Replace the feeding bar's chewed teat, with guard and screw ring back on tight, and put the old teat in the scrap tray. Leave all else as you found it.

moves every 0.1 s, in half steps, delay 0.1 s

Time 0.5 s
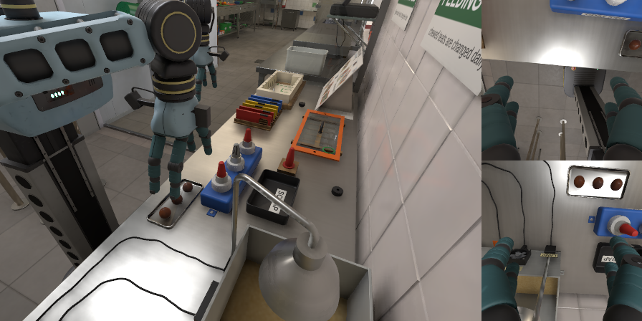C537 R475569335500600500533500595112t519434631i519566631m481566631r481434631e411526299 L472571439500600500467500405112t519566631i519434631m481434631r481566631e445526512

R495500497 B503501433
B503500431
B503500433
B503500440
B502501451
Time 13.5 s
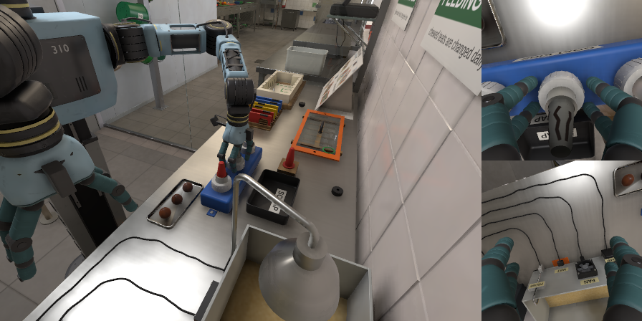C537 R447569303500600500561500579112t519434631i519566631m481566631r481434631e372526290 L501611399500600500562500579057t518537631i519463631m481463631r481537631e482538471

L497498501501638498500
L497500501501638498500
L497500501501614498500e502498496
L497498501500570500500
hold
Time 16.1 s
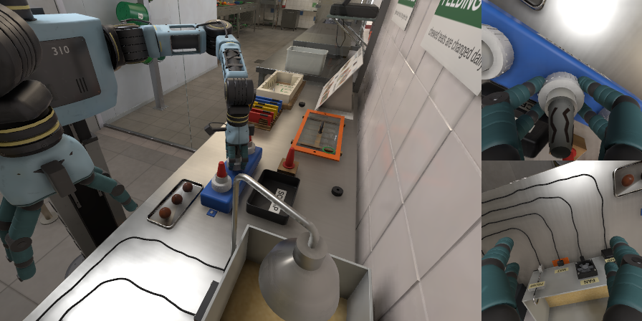C537 R447569303500600500561500579112t519434631i519566631m481566631r481434631e372526290 L500611399500600500475500597036t519525630i519473631m481473631r481526630e482538471

L500496500500358500500e501498498
L500496500500358500500
L500496500500358500500
L500496500500358500500e501498494
L502498501500358500500
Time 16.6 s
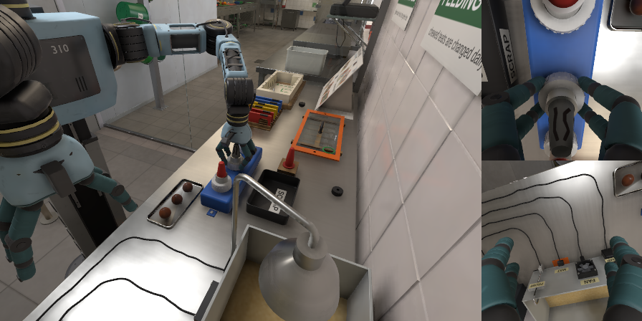C537 R447569303500600500561500579112t519434631i519566631m481566631r481434631e372526290 L500611399500600500404500528036t519526630i519473631m481473631r481526631e482538471

L502496501500360500500
L501496503500360500500
L499496502500360500500e501496498
L499496502500358500500
L499498502501366498500
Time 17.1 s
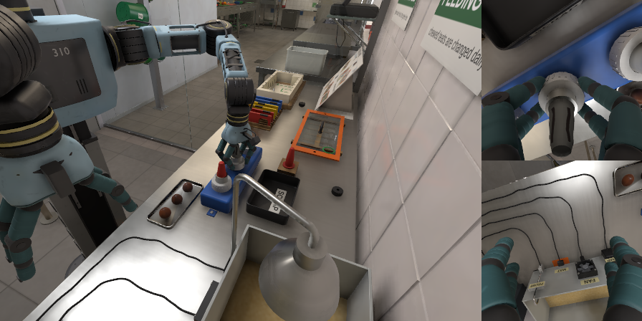C537 R447569303500600500561500579112t519434631i519566631m481566631r481434631e373526290 L500611399500600500427500432036t519526630i519473631m481473631r481526631e482538471

L499498502501404498500
hold
L499498502500482500500
hold
hold
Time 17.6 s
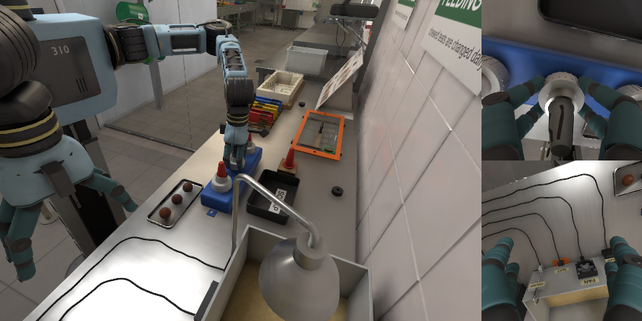C537 R447569303500600500561500579112t519434631i519566631m481566631r481434631e372526290 L501611399500600501480501402036t519526630i519473631m481473631r481526631e482538471

hold
L499498502500502500500t500489497i500518495m500518495r500482495
L499498502500504500500t500499500i500501500m500499500r500501500
L499498502500510500500t500502500i500498500m500498500r500502500
L499498502500518500500t500504500i500496500m500496500r500504500
L499498502500536500500t500508500i500492500m500492500r500508500
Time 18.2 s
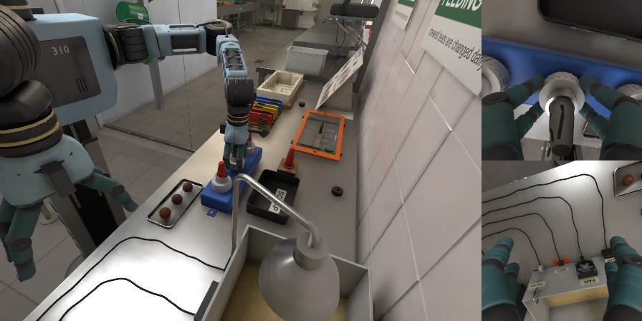C537 R447569303500600500561500579112t519434631i519566631m481566631r481434631e372526290 L501611399500600501478500402041t519528630i519471631m481471631r481529631e482538471

L497498501500558500500t499509500i500492500m500491500r500508500
L497498501498588499500i500494500m500494500e501494494
L496498500498614499500t500503500r500503500
L497498501500630500500t500500501
L497498501500636500500
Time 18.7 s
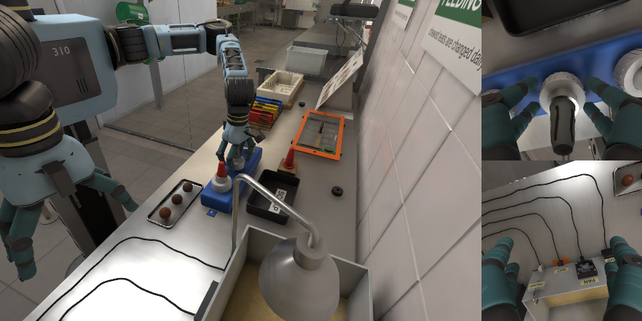C537 R447569303500600500561500579112t519434631i519566631m481566631r481434631e372526290 L501611399500600500429500429057t519537630i519464631m481463631r481537631e482537471

L497500501500636500500
L498500499500636500500e502498496
L497500501500636500500
L497498501500638500500
L497498501500638500500
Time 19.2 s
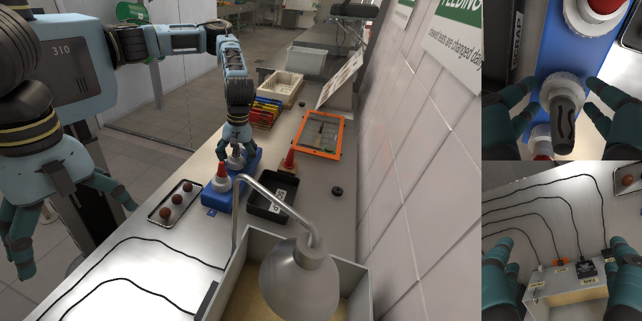C537 R447569303500600500561500579112t519434631i519566631m481566631r481434631e372526290 L501611399500600500402500521057t519536631i519464631m481463631r481537631e482538471

L497498501500638500500e502496492
L498498499500638500500
L498498499500638500500
L498498499500638500500
L497498501500636500500e501498498
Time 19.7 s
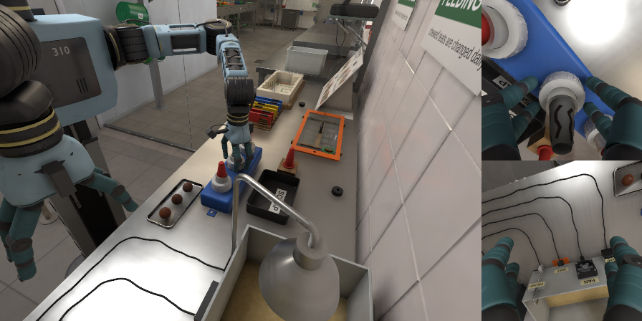C537 R447569303500600500561500579112t519434631i519566631m481566631r481434631e372526290 L501611399500600500467500594057t519536631i519464631m481463631r481537631e482538471

L497498501500636500500
L497500501500638500500
L497500501500638500500
L497500501500638500500e502500496
L497498501500636500500
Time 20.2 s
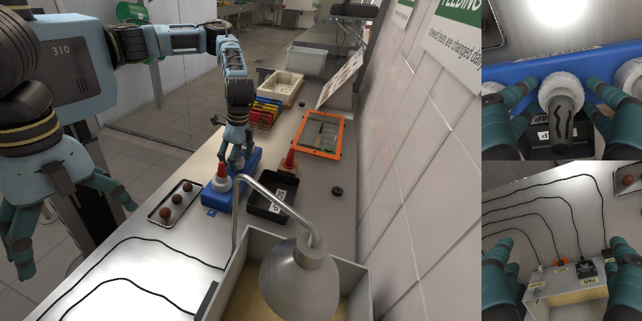C537 R447569303500600500561500579112t519434631i519566631m481566631r481434631e372526290 L501611399500600500562500578057t519536631i519464631m481463631r481537631e482538471

L498498499501638498500
L498498499501638498500e502496492
L497498501500630500500
L497498501500592500500
hold
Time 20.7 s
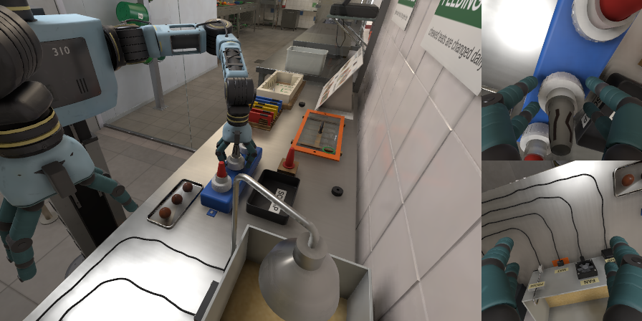C537 R447569303500600500561500579112t519434631i519566631m481566631r481434631e372526290 L501611399500600500600500491057t519536631i519464631m481463631r481537631e482537471

hold
L497498501500504500500
hold
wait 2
Lt500495500i500505500m500505500r500495500
L497500501500498500500
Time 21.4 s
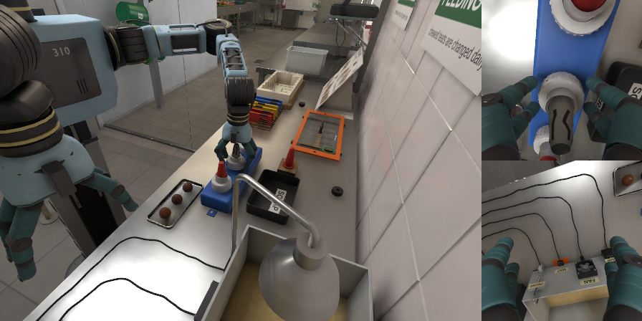C537 R447569303500600500561500579112t519434631i519566631m481566631r481434631e373526290 L501611399500600500598500478057t519536631i519464631m481463631r481537631e482537471

L497500501500496500500t500495500i500505500m500505500r500495500
L498500499500492500500t500495500i500505500m500505500r500495500
L498498499500480500500t500494500i500505500m500505500r500495500
L498498499500460500500i500505500m500505500r500495500
L497498501501426498500t500494500i500501500m500505500r500495500
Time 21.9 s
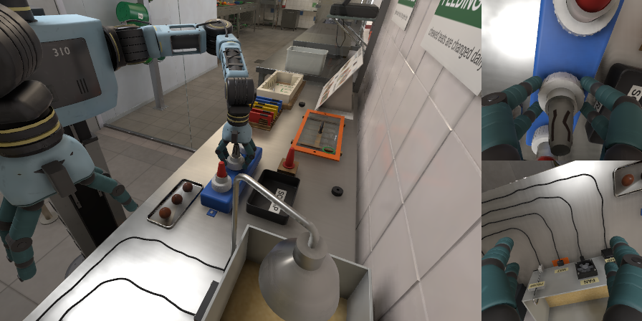C537 R447569303500600500561500579112t519434631i519566631m481566631r481434631e373527290 L501611399500600500599500483043t519529631i519470631m481469631r481530631e482538471

L497498501501392498500t500499499m500499500r500499500e502496496
L497498501500370500500t500490497i500514497m500513497r500487497
L497498501500362500500t500482494i500528491m500527491r500474491
L497498501500360500500t500475490i500537484m500537484r500465485
L498498499501360498500t500476491m500536485e501500498
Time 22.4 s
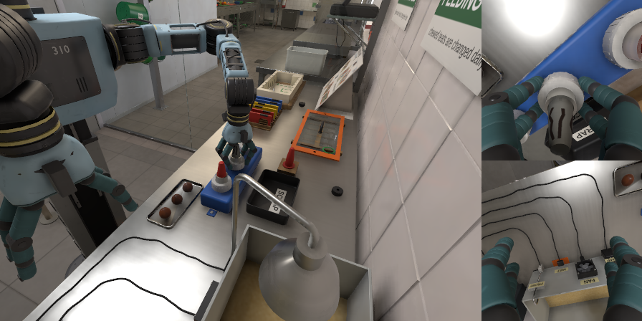C537 R447569303500600500561500579112t519434631i519566631m481566631r481434631e372526290 L501611399500600500584500554038t519526631i519472631m481472631r481527631e482538471

L498496499501358498500i500535485
L498496499500358500500e501496498
L498496499500358500500m500534486
L498496499500360500500
L498496499501360498500e501498498
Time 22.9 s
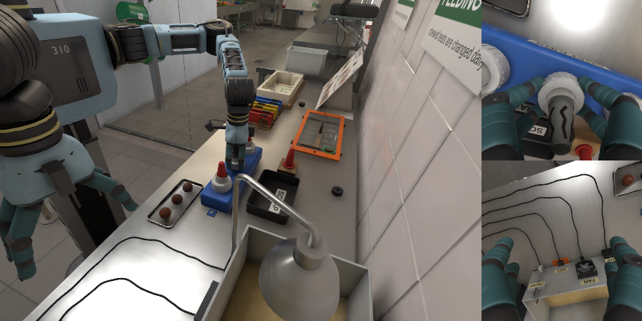C537 R447569303500600500561500579112t519434631i519566631m481566631r481434631e372526290 L500611399500600500496500600036t520525630i519473631m481473630r481526630e482538471

L500496500501358498500
L500496500500358500500
L500496500500358500500e501498498
L500496500500360500500
L500496500500358500500
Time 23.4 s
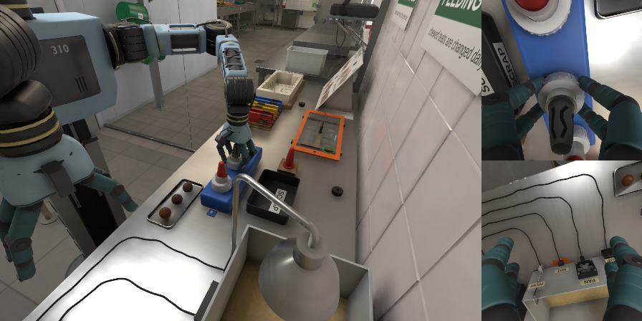C537 R447569303500600500561500579112t519434631i519566631m481566631r481434631e372526290 L500611399500600500412500548036t520525630i519473631m481473631r481526630e482538471

Re501500503 L500496500500358500500e502496496
L500496500500358500500
L500496500501360498500
L499496502501360498500
L499496502500358500500e500498500
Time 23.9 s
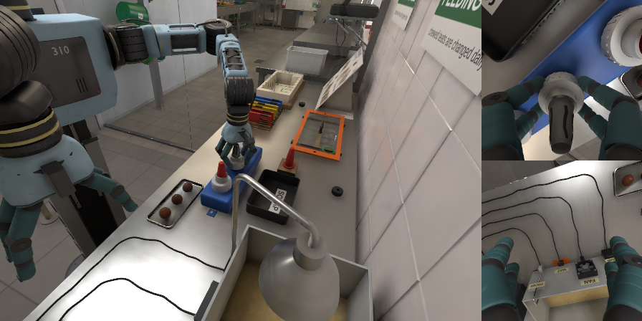C537 R447569303500600500561500579112t519434631i519566631m481566631r481434631e372526290 L500611399500600500414500449036t520525630i519473631m481473631r481526630e482538471

L499496502500366500500
L499496502500404500500
hold
hold
L499498502
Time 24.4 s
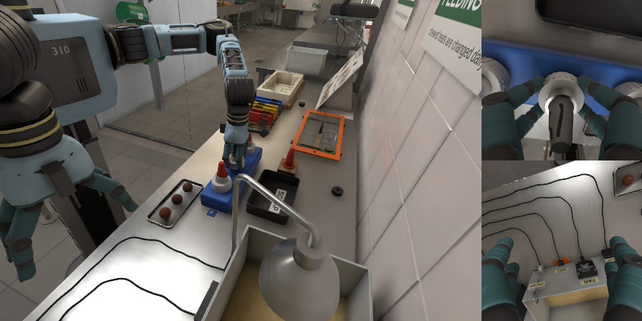C537 R447569303500600500561500579112t519434631i519566631m481566631r481434631e372525290 L500611399500600500479500402036t520525630i519473631m481473631r481526630e482538471

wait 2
Lt499488497i500519495m500518495r500482495
L499498502500504500500t499500500i500501500m500499500r500501500
L499498502500508500500t500502500i500498500m500498500r500502500
L497498501500518500500t500504500i500496500m500496500r500504500
L497498501500536500500t500509500i500492500m500492500r500508500
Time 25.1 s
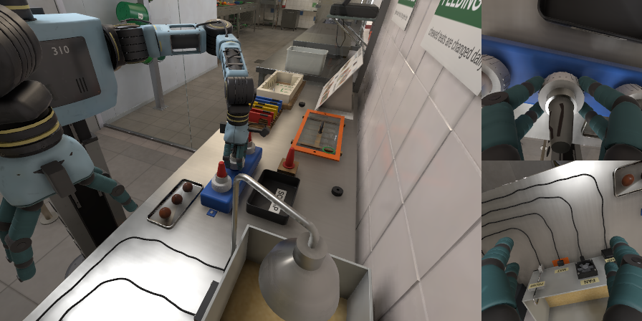C537 R447569303500600500561500579112t519434631i519566631m481566631r481434631e372525290 L501610399500600500479500402040t519527631i519471631m481471631r481528631e482538471

L497498501500558500500t500510500i500491500m500491500r500509500
L497498501498588499500t499507500i500494500m500494500r500507500e500498500
Re504508500 L497498501498614499500t499502500i500498500m500498500r500503500
L497498501500630500500
L497498501500636500500e502496492
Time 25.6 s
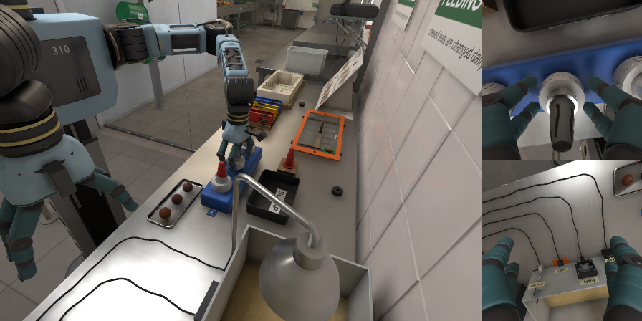C537 R447569303500600500561500579112t519434631i519566631m481566631r481434631e372525290 L501610399500600500437500423058t519537631i519463631m481463631r481537631e482538472

L498498499500636500500
L498498499500636500500
L497498501500638500500
L497500501500638500500e502498496
L497500501500638500500
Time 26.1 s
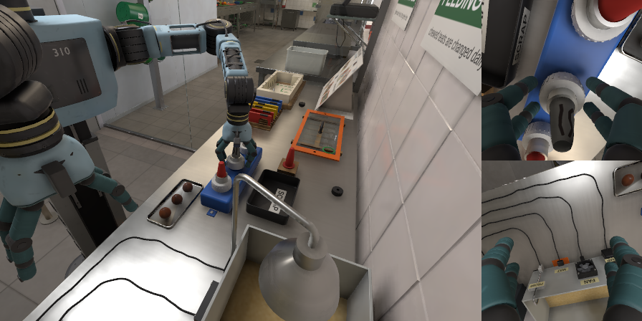C537 R447569303500600500561500579112t519434631i519566631m481566631r481434631e373527290 L501610399500600500401500512057t518536631i519463631m481463631r481537631e482538471

L497500501500636500500
L497498501500638500500
L497498501500638500500e501500498
L497498501500638500500
L497498501500636500500
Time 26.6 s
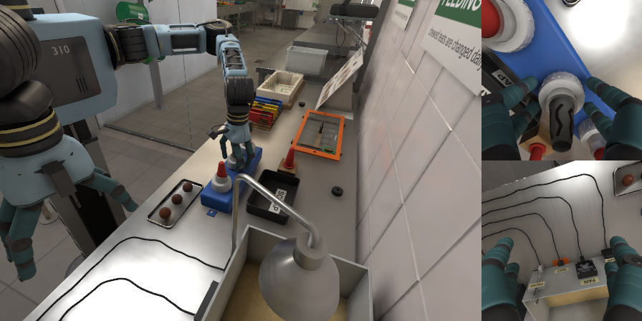C537 R447569303500600500561500579112t519434631i519566631m481566631r481434631e372526290 L500610399500600500457500590057t518536631i519463631m481463631r481537631e482538472

L498498499500636500500e502496492
L498498499500636500500
L498498499500638500500
L497498501500638500500
L497500501500638500500e502498496
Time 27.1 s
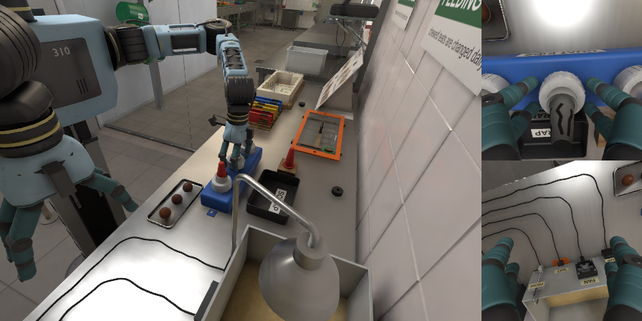C537 R447569303500600500561500579112t519434631i519566631m481566631r481434631e373527290 L501610399500600500554500584057t518536631i519463631m481463631r481537631e482537471

L497500501500638500500
L497498501501638498500
L497498501501630498500
L497498501500592500500
L497500501500548500500
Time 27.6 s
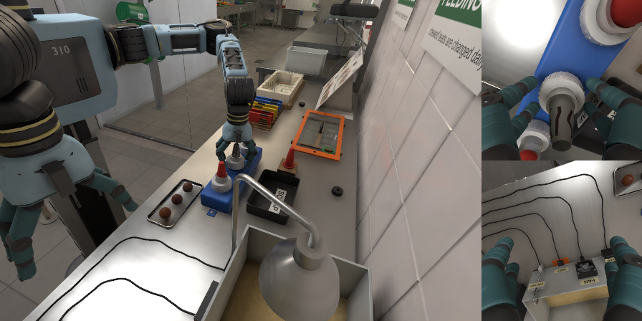C537 R447569303500600500561500579112t519434631i519566631m481566631r481434631e372526290 L500610399500600500600500500057t518536631i519463631m481463631r481537631e482538471

hold
hold
hold
Lt500495500i500505500m500505500r500495500
L498498499
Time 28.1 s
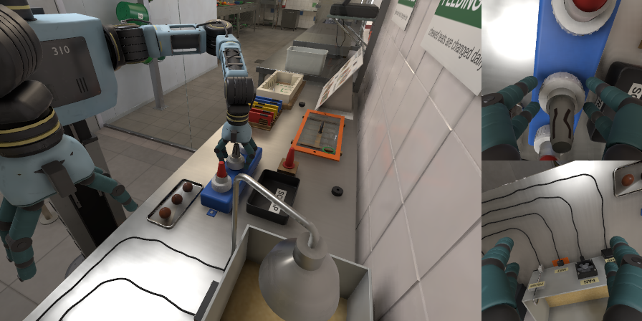C537 R447569303500600500561500579112t519434631i519566631m481566631r481434631e372526290 L500611399500600500598500479057t518536631i519463631m481463631r481537631e482538471

L498498499500496500500t500495500i500505500m500505500r500495500
L498498499500492500500t500495500i500505500m500505500r500495500
L497498501500480500500t500495500i500505500m500505500r500495500e501494498
L497498501500460500500t500495500i500505500m500505500r500495500
L497498501500426500500t500501500i500501500m500505500r500495500
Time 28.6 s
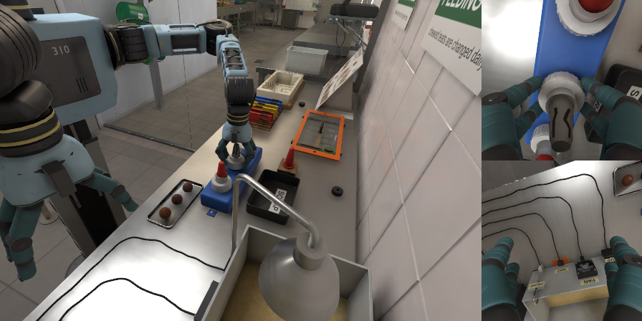C537 R447569303500600500561500579112t519434631i519566631m481566631r481434631e372526290 L501610399500600500599500486043t518529631i519470631m481470631r481530631e482538471

L497498501500392500500t500497499i500506499m500506499r500495499
L497498501500372500500t500487497i500520495m500519495r500481495e501498494
L497498501500362500500t500478493i500532488m500531488r500469488
L497496501501360498500t500476492i500535485m500535485r500465485
L497496501500358500500
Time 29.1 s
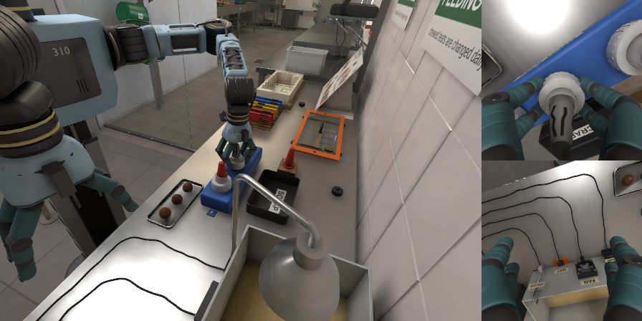C537 R447569303500600500561500579112t519434631i519566631m481566631r481434631e372527290 L501610399500600500578500563038t519527630i519473631m481473631r481527631e482537471

L497496501500358500500r500467486e501494498
L497496501500360500500
L498496499501360498500
L498496499500360500500
L498496499500358500500
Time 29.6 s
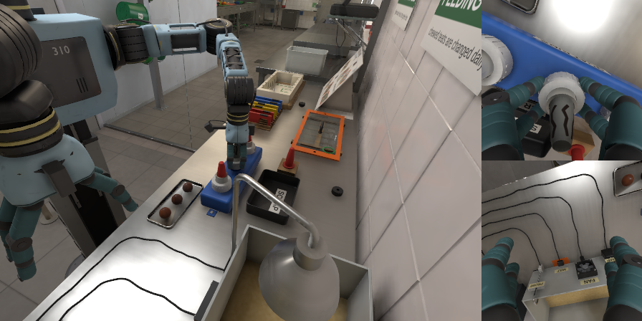C537 R447569303500600500561500579112t519434631i519566631m481566631r481434631e372526290 L501610399500600500486500599037t519526630i519473631m481473631r481526631e482537471

L498496499500358500500e501498498
L498496499500358500500
L498496499500360500500
L497494501500360500500
L497494501500360500500e501496494
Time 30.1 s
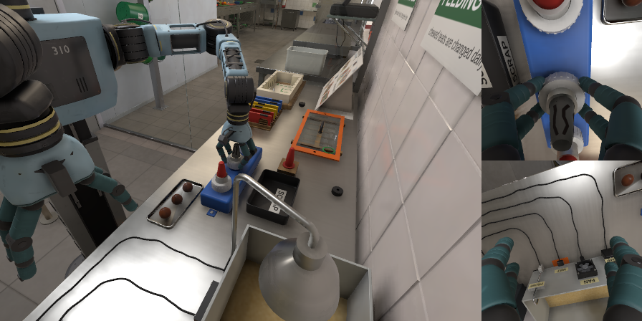C537 R447569303500600500561500579112t519434631i519566631m481566631r481434631e372526290 L500610399500600500408500538037t519527630i519473631m481473631r481526631e482537471

L498494499501358498500
L498494499501358498500
L498494499500358500500
L498494499500360500500e502496496
L497494501500360500500
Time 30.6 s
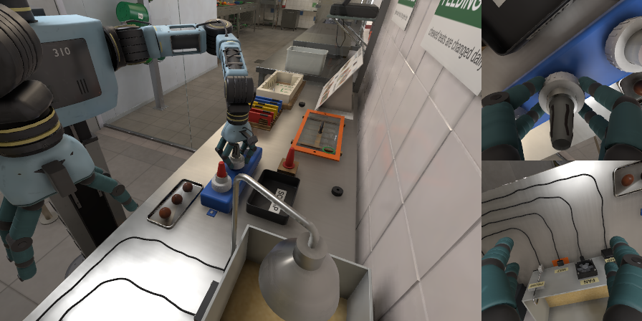C537 R447569303500600500561500579112t519434631i519566631m481566631r481434631e373527290 L500610399500600500420500440037t519526630i519473631m481473631r481526631e482538471

L497494501500366500500
L497494501500404500500
hold
hold
Lt499481494i501530488m501530488r501470488
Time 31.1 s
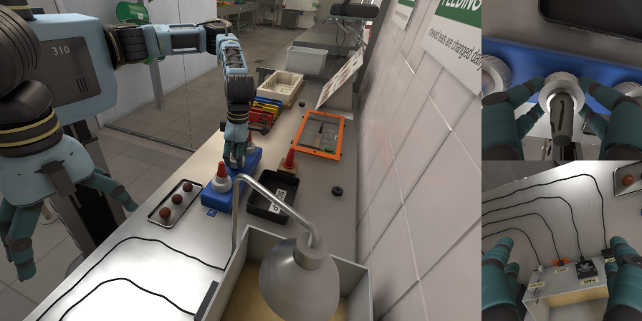C537 R447569303500600500561500579112t519434631i519566631m481566631r481434631e372526290 L501609399500600500480500402037t519526630i519473631m481473631r481526631e482537472

Lt499485496i501524492m501524492r501477492
Li501524492m501524492r501477492
Lt500492498i500513497m500512497r500488497
L497500501500498500500t500499500i500501500m500501500r500499500
Lt500502500i500498500m500498500r500502500
Lt500504500i500496500m500496500r500504500
L498500499501498498500t500507500i500493500m500493500r500507500
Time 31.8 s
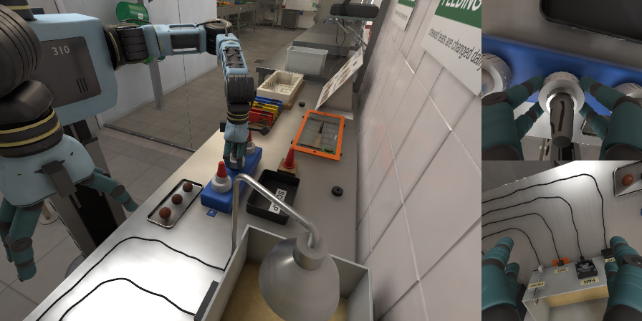C537 R447569303500600500561500579112t519434631i519566631m481566631r481434631e372526290 L500610399500600500481500402042t519529630i519471631m481471631r481529631e482537471

Lt500508500i500493500m500493500r500507500
L497494501500498500500t500505501i500495500m500495500r500505500
L497484501i500498500m500498500
L493474501
L483468503t500499500
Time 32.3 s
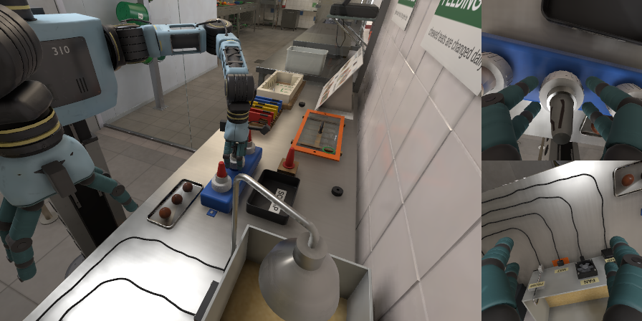C537 R447569303500600500561500579112t519434631i519566631m481566631r481434631e372526290 L501608399500600500482500402056t519536631i519464631m481464631r481535631e482537472

L476472504
L472482506
L475492505
hold
hold
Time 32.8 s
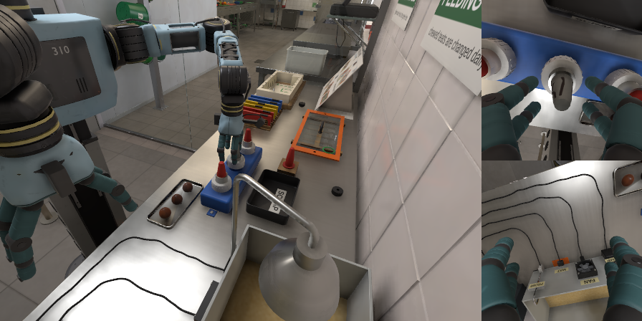C537 R447569303500600500561500579112t519434631i519566631m481566631r481434631e372526290 L496604400500600500482500402055t519535631i519464631m481464631r481536631e481537474

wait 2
L497500501t500488500i500512500m500512500r500488500
L497502501
L497504501500498500500t500488500i500512500m500512500r500488500
L497506501t500499500i500502500m500502500r500498500
Lt500495498i500508498m500507498r500493498
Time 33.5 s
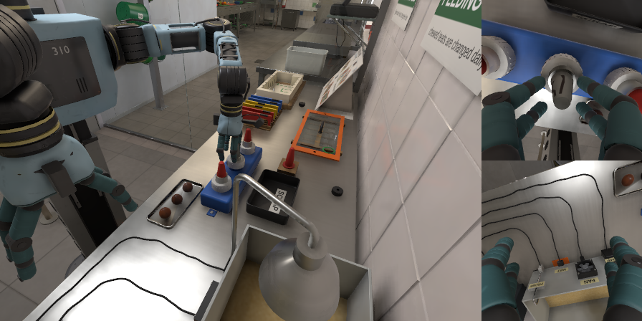C537 R447569303500600500561500579112t519434631i519566631m481566631r481434631e372526290 L496605400500600500482500402034t519524631i519474631m481474631r481526631e481537474

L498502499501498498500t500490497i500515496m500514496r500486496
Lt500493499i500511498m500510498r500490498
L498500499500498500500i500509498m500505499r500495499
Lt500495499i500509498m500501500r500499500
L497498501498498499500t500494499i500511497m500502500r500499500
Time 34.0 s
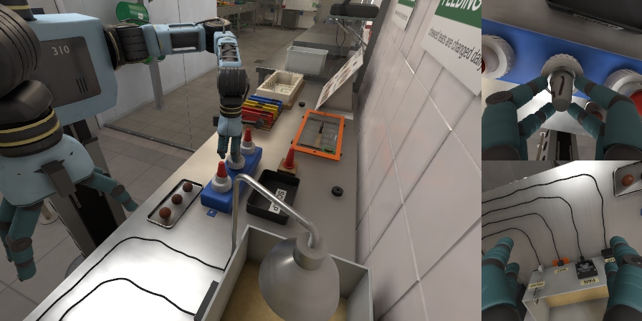C537 R447569303500600500561500579112t519434631i519566631m481566631r481434631e372526290 L496605400500600501484501401028t519521631i519477631m481485629r481515629e481537474

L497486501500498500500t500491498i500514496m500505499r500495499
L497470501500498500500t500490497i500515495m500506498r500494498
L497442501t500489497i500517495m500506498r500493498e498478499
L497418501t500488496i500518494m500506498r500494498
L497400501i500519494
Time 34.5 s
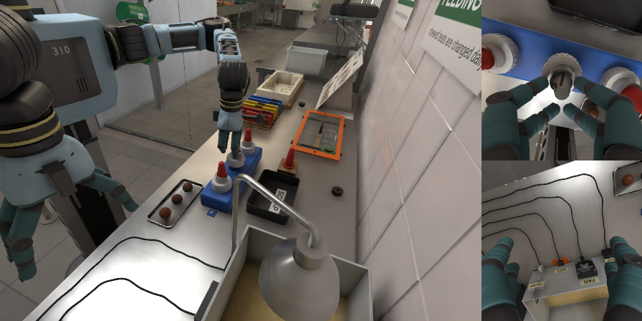C537 R447569303500600500561500579112t519434631i519566631m481566631r481434631e372526290 L496599400500600500485500401027t519521631i519477631m481491627r481509627e480536474

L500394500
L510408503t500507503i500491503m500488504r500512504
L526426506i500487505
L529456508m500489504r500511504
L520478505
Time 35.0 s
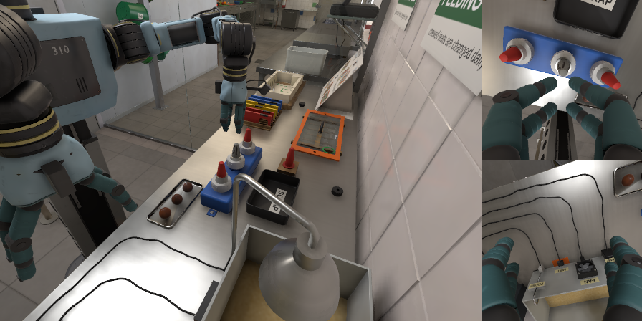C537 R447569303500600500561500579112t519434631i519566631m481566631r481434631e372526290 L499580400500600500485500401016t519517630i519485630m481484630r481516630e480531475

hold
hold
L497498501
L496500500500512500500t500512500i500488500m500488500r500512500
L497504501500532500500t500519500i500482500m500482500r500518500
L498510499500560500500m500483500
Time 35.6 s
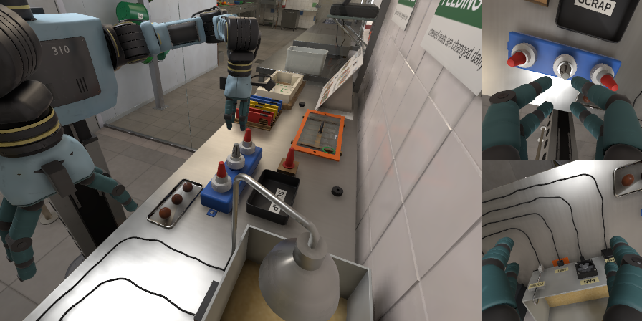C537 R447569303500600500561500579112t519434631i519566631m481566631r481434631e372526290 L500579401500600500484500401025t519520631i519480631m481480631r481520631e480530474

L498516499500590500500
L498522499500612500500t500503500
L496530498500622500500
L496538498498626499500e502506496
L496544498500626500500
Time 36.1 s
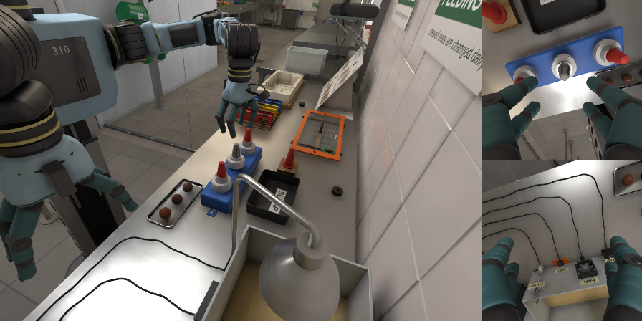C537 R447569303500600500561500579112t519434631i519566631m481566631r481434631e372526290 L501583401500600501428500431057t519537631i519464631m481463631r481536631e480532474

L498548499499626502500
L499550497499626502500
L499554497497628501500
L497554496498628499500
L496554498498628499500e504510491
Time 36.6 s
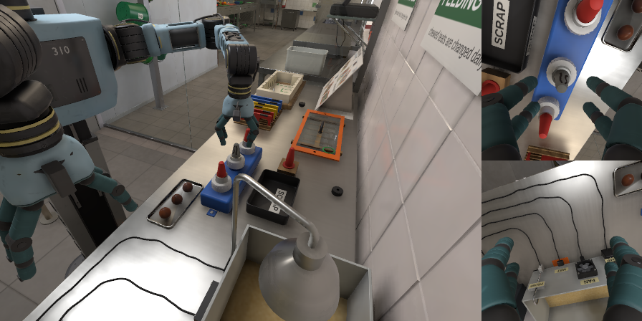C537 R447569303500600500561500579112t519434631i519566631m481566631r481434631e372526290 L501593400499600501401499516058t519537631i519463631m481463631r481537631e481535474

L497552496500626500500
L496548498500626500500
L498544499500626500500
L498538499498628499500
L498532499498628499500e504506488
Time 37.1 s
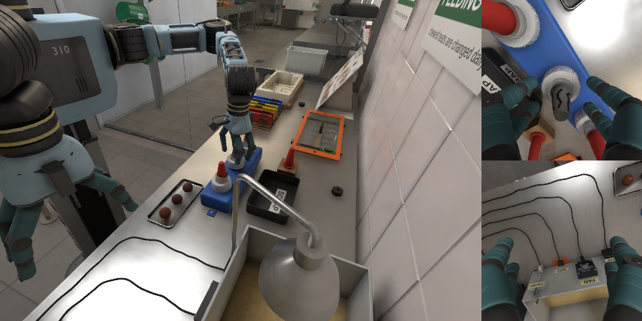C537 R447569303500600500561500579112t519434631i519566631m481566631r481434631e372526290 L501604399500600501454499589058t519537631i519463631m481463631r481537631e481537472

L498524499500616500500
L498516499500596500500
L498510499500566500500
L498504499500536500500
hold
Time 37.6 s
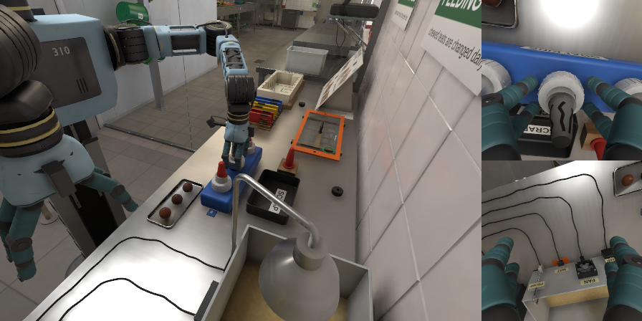C537 R447569303500600500561500579112t519434631i519566631m481566631r481434631e373527290 L501610399500600500531500595058t519537631i519463631m481463631r481537631e482539472

hold
hold
hold
Lt500495500i500505500m500505500r500495500
hold
L497498501500498500500t500495500i500505500m500505500r500495500
